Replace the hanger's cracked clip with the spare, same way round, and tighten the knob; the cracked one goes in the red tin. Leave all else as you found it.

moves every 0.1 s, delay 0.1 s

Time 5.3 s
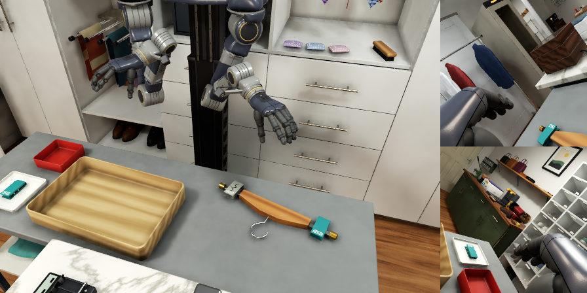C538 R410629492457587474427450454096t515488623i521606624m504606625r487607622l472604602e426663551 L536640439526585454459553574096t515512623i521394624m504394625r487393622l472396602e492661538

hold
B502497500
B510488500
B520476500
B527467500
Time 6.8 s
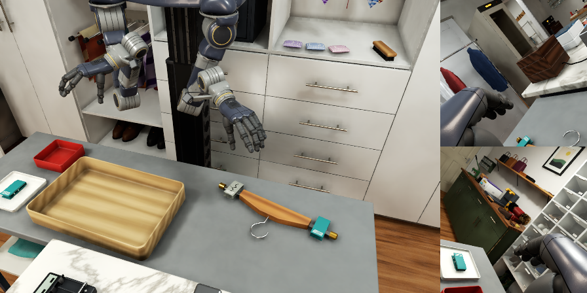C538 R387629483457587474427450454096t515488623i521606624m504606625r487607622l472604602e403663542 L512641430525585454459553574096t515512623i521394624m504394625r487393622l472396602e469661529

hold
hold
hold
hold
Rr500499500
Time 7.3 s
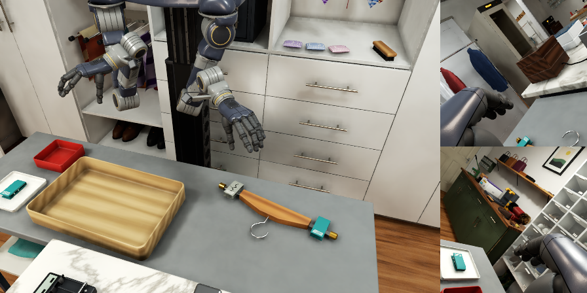C538 R387629483457587474427450454096t515488623i521606624m504606625r487607622l472604602e403663542 L512640430525585454459553574096t515512623i521394624m504394625r487393622l472396602e469661529

Ri501500500m501500500r500482501l500495503
Ri502500500r501452490l503467506
Ri502500500m502500500r502438461l507440489
Rr502457449l507443460
Rr501483462l502471455
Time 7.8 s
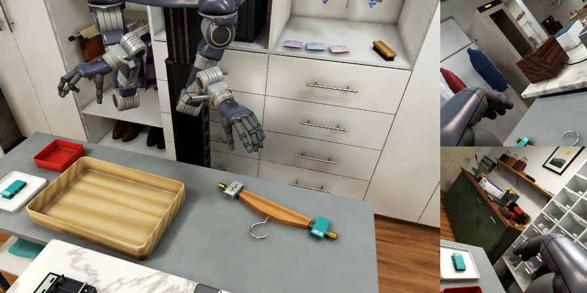C538 R387629483457587474427450454096t515488623i523605624m506606625r489547597l477554601e403663542 L512640430525585454459553574096t515512623i521394624m504394625r487393622l472396602e469661529

Rr501498481l500496471
Rl500501489
Rt500503501i501494501m500497500r500500495l501500496 Lt500497501i500503501m500503500r500503500l500502501
R502498498499497497500t500511501i500485501m500488500r500500498 L503499497498501499500t500489501i500511501m500512500r500512500l500509504e511504500
R505496495499494493500t500511501i500486501m500488500 L507499491496501497500t500488501i500511501m500512500r500512500e524508501
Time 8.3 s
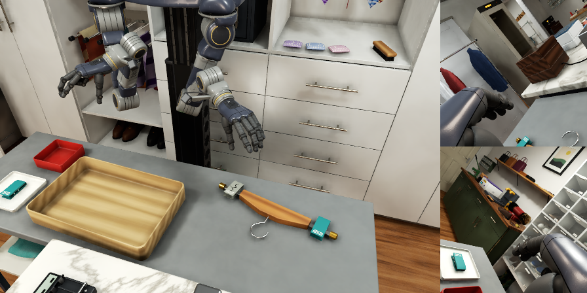C538 R387629483458587474427450454096t515489624i524601625m506604625r490540567l478539561e403663542 L512640430525585453459553574096t515510624i521396625m504396625r488395622l472397603e469661529

R507494491498492490500t500513500i500489500m500488500l500500499 L513499482492502494500t500488500i500512500m500512500r500512500e534510501
R508494489498490487500t500511500i500489500m500488500e509495486 L518499473488504492500t500489500i500510500m500511500r500511500l501507503e535509501
R509493488498488486500t500512500i500489500m500488500 L521499468487505490500i500504500m500503500r500506500e528506499
R509493488497488486500t500513500i500489500m500488500 L521499467486505490500t500497500i500501500m500502500r500502500l500507503e517503494
R508494488497489486500t500511500i500488500m500488500 L521499467485505490500t500493500i500503500m500502500r500502500l500504501e507501489
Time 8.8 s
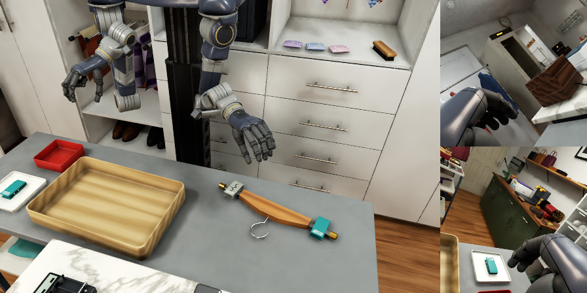C538 R392626476484592465427465441058t515509624i523581626m506584625r490540566l478539560e406661536 L521640415533571437473571565066t515492625i521412626m504411625r488412622l473409608e484665529

R508494488497489487500t500510500i500495500m500488500 L521499467485505489500t501481498i500510499m500507499e504500484
R508494490497490489500t500508500i500495500m500495500 L519498471487504490500t500499500i500501500m500501500e507499483
R506495492498492490500t500503500m500496500 L517497476489503492500t500506500i500499500m500501500e512500485
R505496493498493491500t500503500 L515497479490503493500m500499500e515500485
R505496493498493492500t500503499i500497499m500496499r500500499 L514498480491503494500i500499500
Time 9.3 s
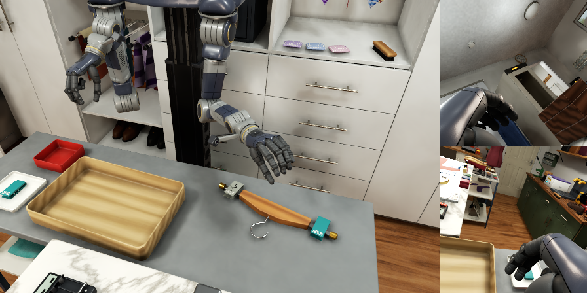C538 R397624470511591461432478430035t515522624i523571626m506571625r490540566l478539560e408658529 L532639398538548421490587548059t515489624i521415625m504415625r488414622l472413609e489666521

R505496493499493492500t500501500i500500499m501500500 L513498481491504494500
R505496493499493492500 L513498482492504494500
R505496492498493491500i500501500m500501500 L513499483493505495500
R506496492498492490500 L510498484494509496500e523496487
R506496491498492490500t500501500 L508499487496511496500
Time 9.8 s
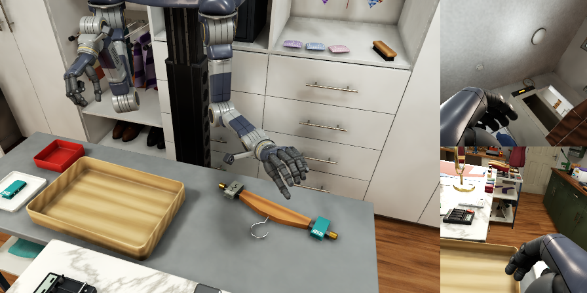C538 R401622465532587461440487421033t515523624i523570625m507570625r490540566l478539559e408656525 L539638387535532412504594535061t515491624i521415626m504415625r488414622l472412609e500665514

R507496489497491489500 L504499491499514498500
R508495488497489487500 L500498497502516500500
R508494488498489486500 L497499503505517501500
R508495487498489486500 L494499506507517503500
R508495487497489486500 L493499508508516503500
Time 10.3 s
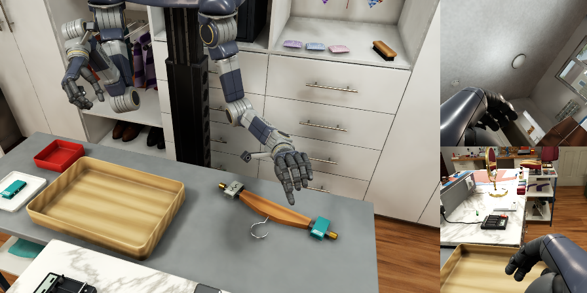C538 R407619458558574467454496411032t515523624i523570625m506570625r490540566l478539559e408653522 L538638384509534406515592535061t515491624i521415626m504415625r488414622l472412609e516662512

R508495487497489486500 L491499509509516503500
R507495488497490488500 L491499510510516503500
R506496491498492490500 L491500510510515503500
R504498495504499492500 L491502510510514502500
R501499499512508494500 L492503511511514501500
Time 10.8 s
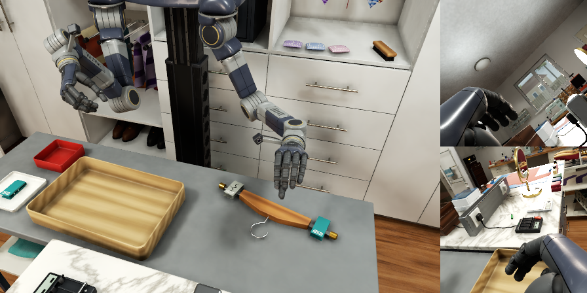C538 R412616451578558477470502405032t515523624i523570625m506570625r490540566l478539559e409652519 L533639388480550416523586546061t515491624i521415626m504415625r488414622l472412609e530657514

R500499502514511496500 L494502510510511501500
R499499502513510497500 L496502507506507500500
R499500502512509497500 L497502505504505499500
R499499501511509496500 L497501505504504499500
R499498501511508496500e474499494 L497501505504503499500
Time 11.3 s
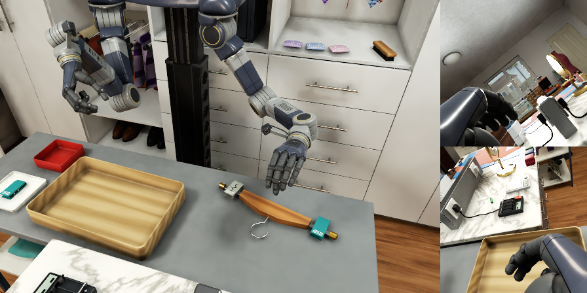C538 R412616451578557476455527415032t515523624i523570625m506570625r490540566l478539559e411647514 L530642392468561428531579553061t515491624i521415626m504415625r488414622l472412609e538652514

R500497501511508497500e443505496 L497501505504504499500
R498500502512509497500e431501498 L497501505505504499500
R499501502514509495500e433491498 L497503506505504499500
R499501502515510495500e439483497 L498504507505504498500
R500500502515511495500e448478496 L498504507506504498500
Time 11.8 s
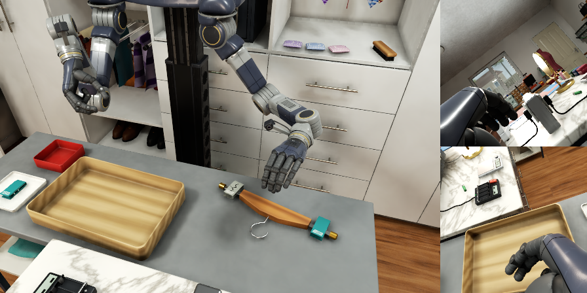C538 R412616451578557477444549433032t515523624i523570625m506570625r490540566l478539559e384646512 L529644395464568436536573558061t515491624i521415626m504415625r488414622l472412609e541649513

R500500501515511495500e457474495 L498504506506504498500
R500499501521514493500e456462492 L497507508508505496500
R499499501530521491500e454449490 L496511512512507494500
R497500502535526490500e463445490 L497514514514507492500
R498499502536526489500e476449491 L498515515514506491500
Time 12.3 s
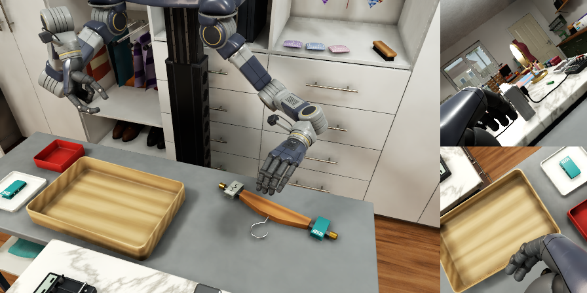C538 R412616451578558477438576480032t515523624i523570625m506570625r490540566l478539559e358627508 L527650400464581453548559565061t515491624i521415626m504415625r488414622l472412609e547645513

R500498501536526489500e487458492 L498516515514505490500
R500498501535526489500e493464493 L498516515514505490500
R500499502530522491500e494473497 L498517515514505490500
R499499502522516493500e495479499 L498517514514505490500
R499499502513509496500 L498517514514505490500
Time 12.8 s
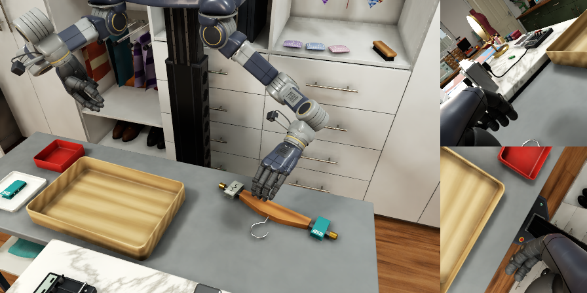C538 R412616451578558476461574555032t515523624i523570625m506570625r490540566l478539559e350605505 L527660409478595480563530571062t515491624i521415626m504415625r488414622l472412609e553637511

R499499502505503498500 L498517514514505490500
L498515513512504491500
L498512510509503492500
L499506507505502495500
hold
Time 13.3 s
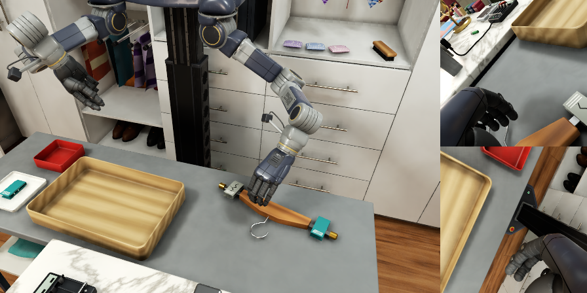C538 R412616451578557477467571562032t515523624i523570625m506570625r490540566l478539559e350602505 L527668415493600502571504570062t515491624i521415626m504415625r488414622l472412609e556631507

L499499501
L499499501
hold
hold
L499499501
L498499501
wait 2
L498505501
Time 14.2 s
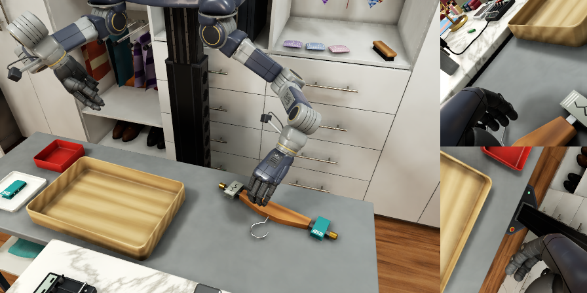C538 R412616451579557477466571562032t515523624i523570625m506570625r490540566l478539559e350602505 L527669416494600503572502570062t515491624i521415626m504415625r488414622l472412609e556631506

L498512501
L498521501e496506499
L499526501500501500500e496506499
L499522501
R499499502 L499515501500500500500
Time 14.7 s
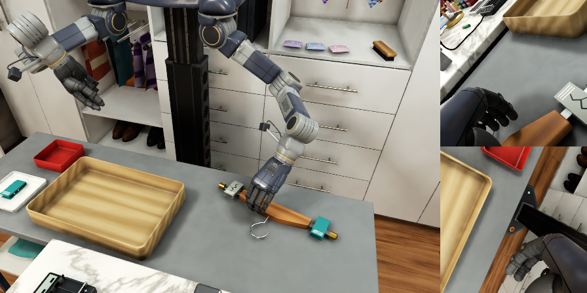C538 R412616451579557477466571562032t515523624i523570625m506570625r490540566l478539559e350603505 L526678416494600504572502569062t515491624i521415626m504415625r488414622l472412609e554633506

L500507502
hold
hold
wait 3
L499499501t500491500i500508500m500508500r500508500l500509500
Lt500488500i500512500m500512500r500512500l500512500
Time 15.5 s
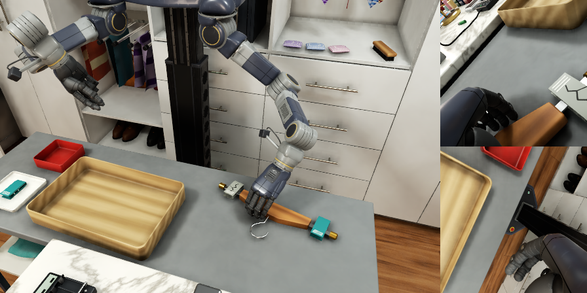C538 R412616451579557477466571562032t515523624i523570625m506570625r490540566l478539559e350603505 L526682416494600504572502569062t515491624i521415626m504415625r488414622l472412609e553635507

Lt500488500i500512500m500512500r500512500l500512500
Lt500490500i500512500m500512500r500512500l500510500
Lt500494499i500502499m500500499r500503500l500502500
Lt501478495i500508498m500502499r500503499
Lt503462488i499514496m500505498r500500499
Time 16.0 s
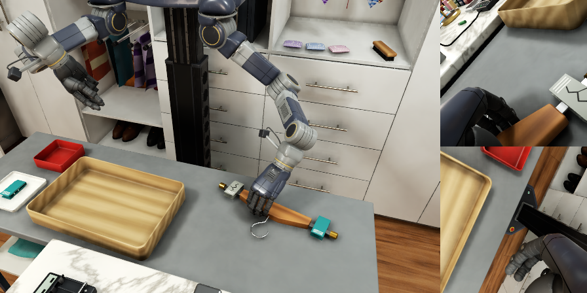C538 R412616451579557477466571562032t515523624i523570625m506570625r490540566l478539559e350603505 L526682416494600504572502569043t515484625i521427626m504427626r487428622l472429609e553635507

Lt503462487i499518495m500509497r500506499
L497496502t503461486i499523494m500513496r501506499l500502500
L493492502501499501500t502462486m501514496l500504500
L489487504501498503500r501506498
L485482506501498504500t501462486
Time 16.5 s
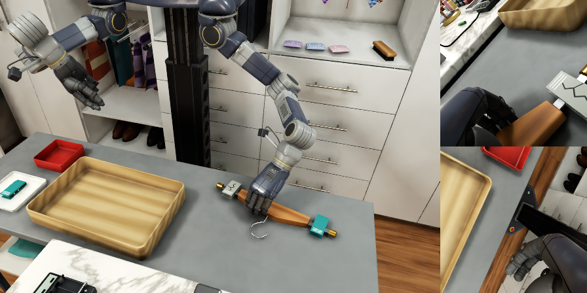C538 R412616451579557477466571562032t515523624i523570625m506570625r490540566l478539559e350603505 L525681416493600505572502570040t517480624i520425625m504425625r487426622l472428609e553635507

L480479507502498504500
L474477508503497506500
L468476510503496508500e500500500
L462476512504496509500e499501500
L459476512505496510500e497503499
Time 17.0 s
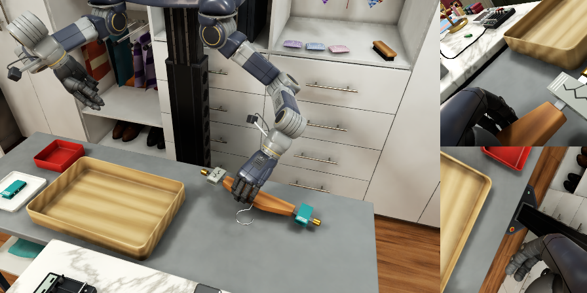C538 R412616451579557477466571562032t515523624i523570625m506570625r490540566l478539559e350603505 L512670420482598508567506574040t517480624i520426625m504425625r487427621l472430609e554635508

L458476513505495510500e496505498
L459476513504494510500e495505498
L459476513504495511500e494506498
R501501501e499496500 L458477513505495511500e493506496
R505504500e499495500 L457479513506494512500t500461486r501505499e492508496
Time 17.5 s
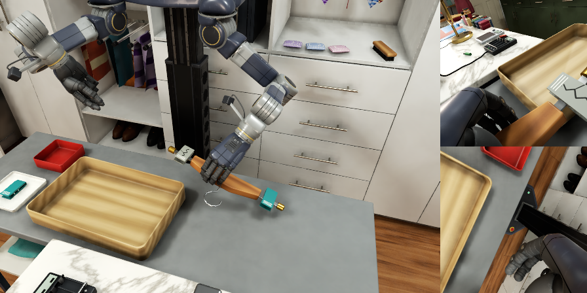C538 R412616451579557477466571562032t515523624i523570625m506570625r490540566l478539559e350602505 L489657427463592514558512580040t517480624i520426625m504425625r487427621l472430609e551638508

R510507498e501495498 L458481513506494512500e490509497
R517512497e504495496 L459482513505494512500e490509497
R521515495e505493495 L466487511504495510500i500522494l500502500
R522515495r500500501e506494495 L476497508503496507500
R519512496e507494494 L487504505502498504500
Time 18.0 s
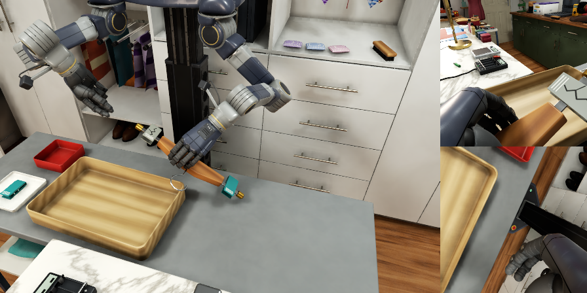C538 R419621449579557477466571562032t515523624i523570625m506570625r490540566l478539559e350599503 L466648433443580518547514587040t516481624i521426625m504425625r488426621l472430609e547643507

R513509498e504493496 L495508503
R507505499 L499507502
hold
hold
L500499501
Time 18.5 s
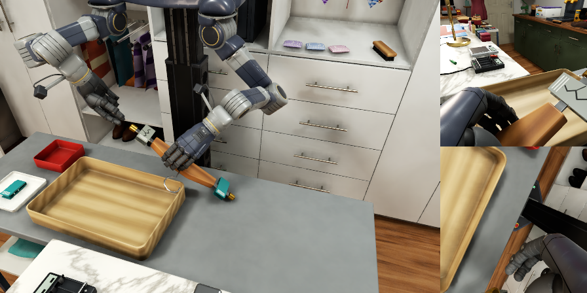C538 R426626447579557477466571562032t515523624i523570625m506570625r490540566l478539559e353597501 L462651434440578518544514588040t516481624i521426625m504425625r488426621l472430609e544646509

hold
R502501501t500503500i500497500m500497500
R506504500
R510508498t500503499i500501500m500499500
R514511496t501512497i500496499m500495498r500501498l501500499
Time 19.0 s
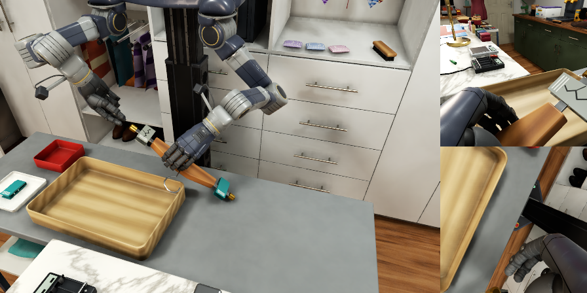C538 R427627447579557477466571562027t515526624i523568625m506568625r490540566l478539559e353597501 L462651434440578518545514588040t516481624i521426625m504425625r488426621l472430609e544646509

R515511496t500503499i500499500m500499500r500500499l501500500
R513509497t500509498i500495499m500496499r500500498l500500499
R508505499t501513496i499493499m500493498r500500497l500500497
Rt501510497i499495499m500495498
Rt499490503i500503502m500504502r500500502l500500502
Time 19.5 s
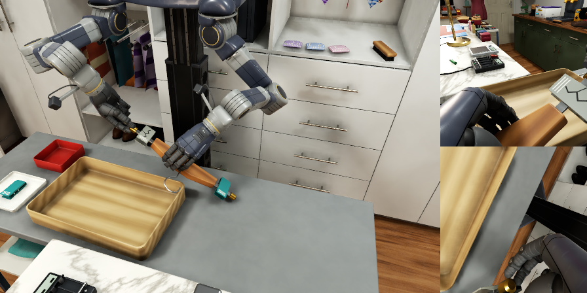C538 R434632444579558477466571562013t516536622i523564624m506563624r490540564l479539558e358600498 L463651434440578518545514588040t515481624i521426625m504425625r488426621l472430609e544646509

Rt499487503m500505502r500500502l500500502
Rt499487503i501503501m500506502r500500502
R500501502t500496501m500502501r500500501l500500501 Lr500505499l501501500
R500502502499501499500t500501500i500500499m500499500
R499502502t501503499
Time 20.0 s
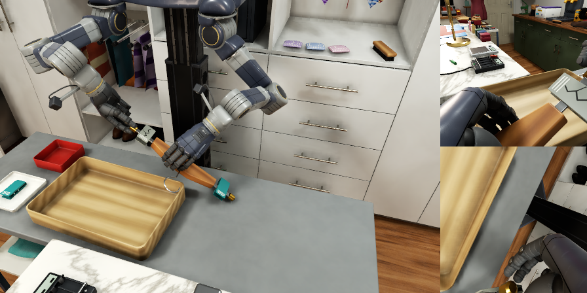C538 R434632444579557477466571562030t514523625i524567626m506568626r490540565l478539559e358600498 L463651434440578518545514588040t515481624i521426625m504425625r488426621l472430609e544646509

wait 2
Rt500501500
hold
Rt500504500i500496500m500495500
Rt500505500
Rm500495500
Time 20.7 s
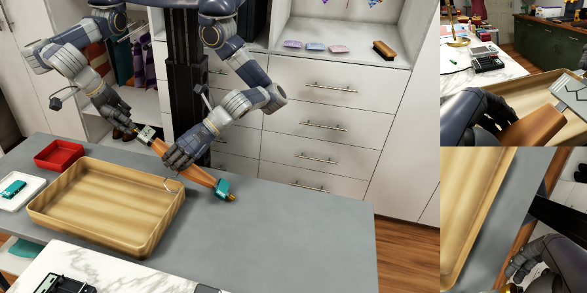C538 R434633444579557476468571562023t515528624i524566625m506565625r490540566l478539560e358601499 L463651434440578518545514588040t515481624i521426625m504425625r487426621l472430609e544646509

Rt500504500i500496500m500494500
Rt500499500i500496500m500495500
Rm500499500
R500500502i500496500
Rt500507498i500499499m500496498
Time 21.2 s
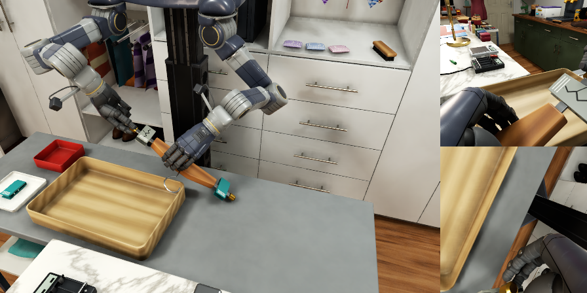C538 R434633444579557476468571562015t515529625i524559625m506559626r490540566l478539560e358601499 L463651434440578518545514588040t515481624i521426625m504425625r487426621l473430609e544646509

Rt501516495i499495498m500491496r500500498l501501498
Rt501518495i499495498m499491496r500500497
R499499502496498501500t501519494i499493498m499490496l501501497
R499499502489493503500t502521493i498492497m499488495r500500497
R499499502480486506500t502523491i498490496m499487494r500500497l500500498e491493505
R498499502472480508500t501524491r500500497l500500498
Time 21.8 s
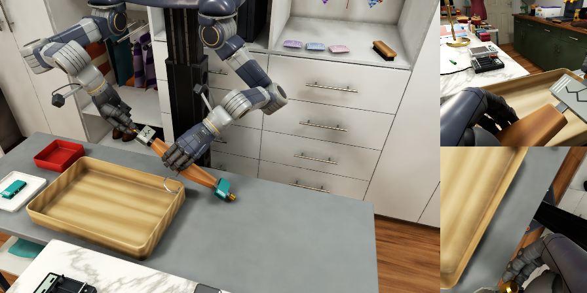C538 R434633444579556476461577550009t517533624i523558624m506557625r490540562l479540556e357601499 L463651434440578518545514588040t515481624i521426625m504425625r487426621l473430609e544646509

R498499501468478510500i498489496r500500497l500500498
R498499501467477510500t498527489i498487495m501487493l500501498e485497511
R499499501470479509500t496529486i498484493m501487492r500501497l500501498
R499499502477484507500l500501498
R499499502485490504500t491527487i497484493m499488493l500501498
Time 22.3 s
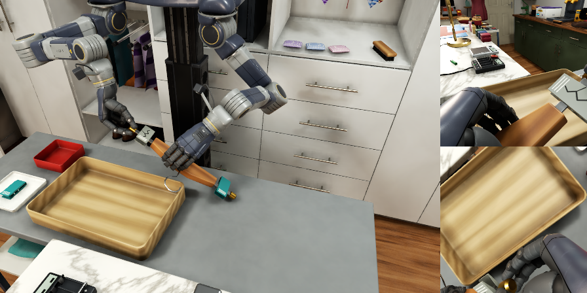C538 R434633445579557476439578483007t523535624i525558625m506555625r490541558l478541553e349598504 L463651434440578518544514588040t516481624i521426625m504425625r487426621l473430609e544645509

Rt491526488i496486494r500501499
R499499501498499500500t492519492i496491496m499489494r499501499l500501499
Rt496515495i497494498m500489495
Rt499516495r500501499
R499499502496497501500t499515495i499494498m500490496r500502499
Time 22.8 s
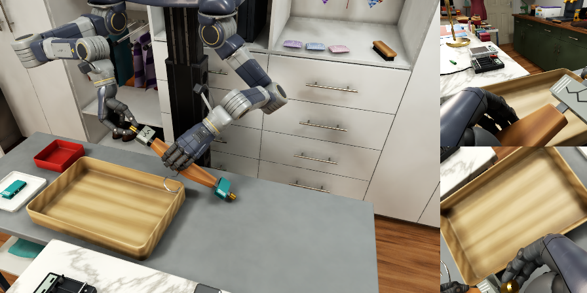C538 R434633444579556476439574472009t514534624i523557624m505558625r490542556l478542551e347599506 L462651434440578518545514588040t515481624i521426625m504425625r487426621l473430609e544645509

R499499502487491504500t499513495i499495498m500491496e492499507
R499499502476483507500
R499499502465476510500t499514495m500490495e481509521
R498499502460472512500t500516495i498494498m500489495
R498499502458470513500e478517531 Ll499502500
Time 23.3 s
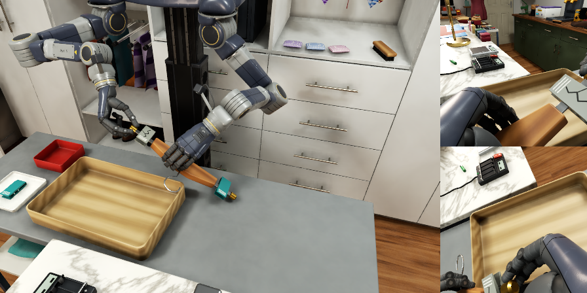C538 R434633444579556475446545429009t514533624i524557624m506558625r490543556l478542551e342601512 L463651434440578518545514588040t515481624i521426625m504425625r487426621l473430609e544646509

R499499502457470512500
R500499502457470512500
R500499502457470513500
R499499501457470513500 L500499501500500501500l501500500
R499499501458470513500
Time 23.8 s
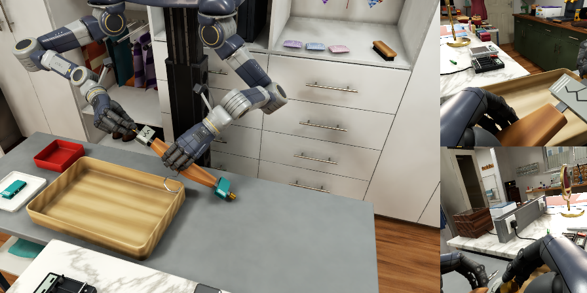C538 R434633444579556475490472404009t515534624i523558625m506558626r490543556l478542551e333611528 L462651434440578518545514588040t515481624i521426625m504425625r487426621l472430610e544646509

R499500502458470513500e504509498
R499501502458470513500 Ll500503499
R499501502458470513500
R500500502458469512500
R500500502458469513500 Ll501501500
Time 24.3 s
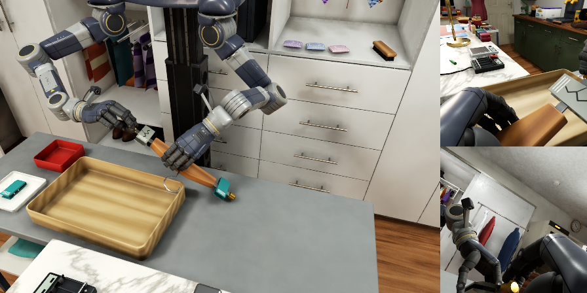C538 R434633444579556475550418473009t515533624i523557625m506558626r490543556l478542551e336615525 L462651434439577518544514588040t515481624i521426625m504425625r487426621l472431609e544646509

R500500502458470513500e523485464
R500499502459470513500
R500499502459470513500
R500499502459470513500
R500499502458470513500
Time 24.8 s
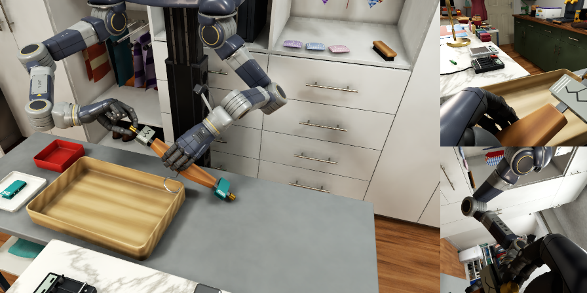C538 R434633444579556475556449565009t515533624i523557625m506558625r490543556l478542551e348608507 L462651434439577518544514588040t515481624i521426625m504425625r487426621l472430609e544646509

R500499502458470514500
R500499502463474512500
R499499502472480509500
R499499502483487506500
R499499502493495503500
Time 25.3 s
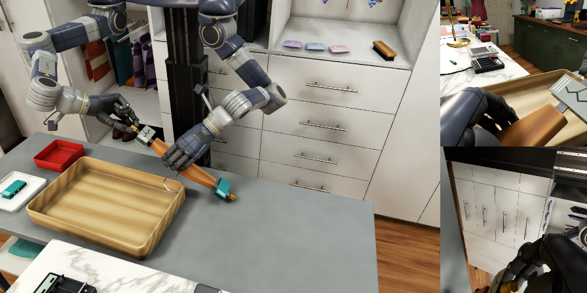C538 R434633444579556475522511597009t515533624i523557625m506558625r490543556l478542551e357595498 L463651434439577518544515588040t515481624i521426625m504425625r487426621l472430609e544646509

hold
hold
R499500501500500500500
hold
hold
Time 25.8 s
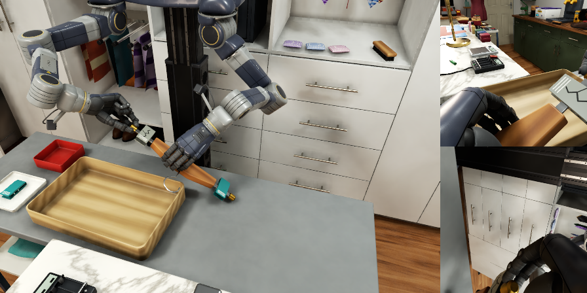C538 R434633444579556476517518597009t515533624i523557625m506558625r490543556l478542551e358593498 L462651434439577518545515588040t515481624i521426625m504425625r487426621l472430609e544646509

R499499502501502500500t500508498i500497499m500494498
R499499502502503499500t501500500i500499500m500499500
R499499502504503499500t500499500i500502500m500502500
R499498502506504498500t500498500i499503500m500503500
R499498502512509496500t500497500i500504500m500504500
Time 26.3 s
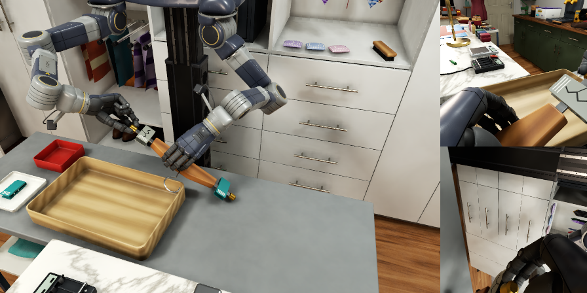C538 R434633444579557476521513597013t515531624i523559625m506559626r490543556l478542551e357594498 L462651434439577518544514588040t515481624i521426625m504425625r487426621l472430609e544646509

R498499502521515494500t500495499i500507500m500508499r500499502l500499501e495510504
R498499502530522490500t500495500m500507500r500496504l501498504
R499499502537527488500t500498500r500499505l500498503
R499499502541529487500m501501500r500499503l501498505
R499499502542530487500i501501501r500501504l500500503
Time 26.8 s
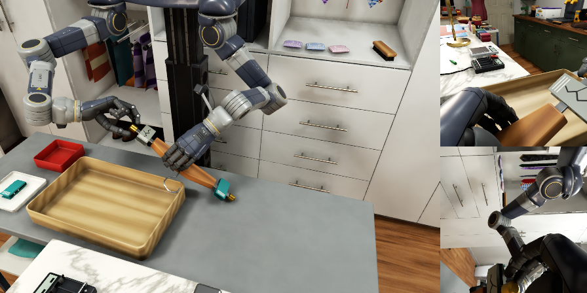C538 R434633444579557476553459574026t515526624i523566625m506568626r490541560l478540554e352602503 L462651434439577518544514588040t515481624i521426625m504425625r487426621l472430609e544646509

R499499502541530487500l500500503
R499499502541530487500r500501503l500500502
R500499502541529487500r500500502e478514534
R500499502541529487500l501500501
R500500502541530487500r500499501l501500501
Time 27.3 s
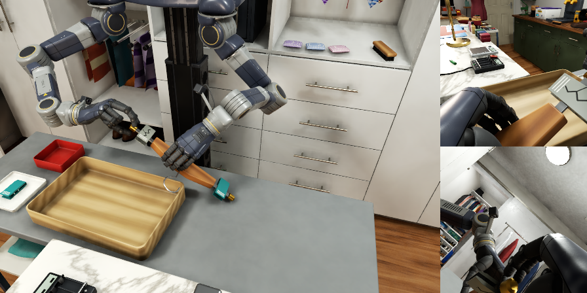C538 R433632444579557476557418496026t515526624i524567626m507567625r490542564l478540558e339614520 L462651434439577518544514588040t515481624i521426625m504425625r487426621l472430609e544646509

R500500501541530487500r500499501
R500499501541530487500l500499501
R499499500541530488500r500499501
R499500500542530488500
R500501501542530488500
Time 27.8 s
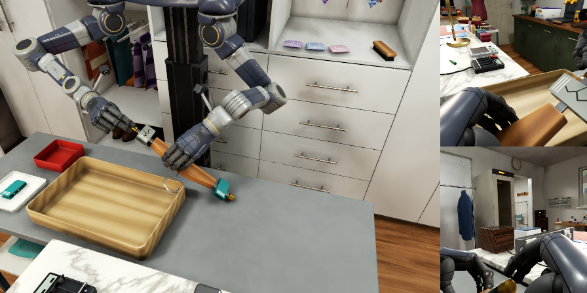C538 R433632445580555476511447416026t515526624i524567626m507567625r490540566l478539560e332612530 L462651434439577518544514588040t515481624i521426625m504425625r487426621l472430609e544646509

R500501501541530489500
R499500501541530489500e513479471
R499500501542530488500
R500500501542529488500e521478468
R500500500542529488500
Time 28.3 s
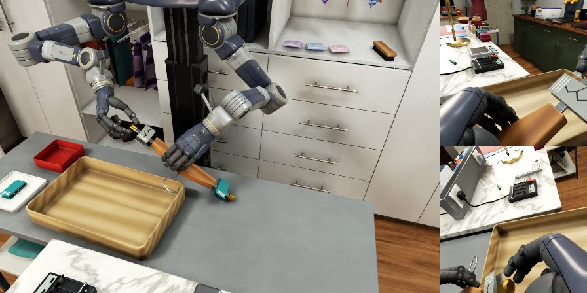C538 R433632445579556475451534420026t515526624i524567626m507567625r490540566l478539560e337602518 L462651434439577518544514588040t515481624i521426625m504425625r487426621l472430609e544646509

R499499500541530488500e524486473
R499499501542530487500
R499500501542529487500e522496480
R500500501542529487500
R500499501540528488500
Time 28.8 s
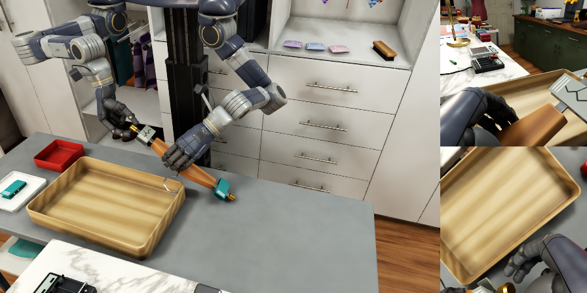C538 R433633445579556475441581494026t515526624i524567626m507567625r490540566l478539560e349596504 L462651434439577518544514588040t515481624i521426625m504425625r487426621l472430609e544646509

R500500502532523490500
R499500502523516493500e510504494
R499499502512508496500
hold
R499500502500500500500
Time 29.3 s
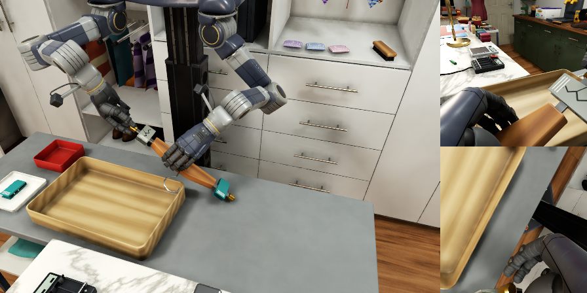C538 R433632445579556476464575556026t515526624i524567626m507567625r490540566l478539560e356598499 L462651434439577518544514588040t515481624i521426625m504425625r487426621l472430609e544646509

hold
R500500501t500504500i500494500m500496500
R501499500500500501500t500505500m500495500
R502498500500500502500i500493499m500495500
Rt500504500m500495500
Rt500504500m500496500
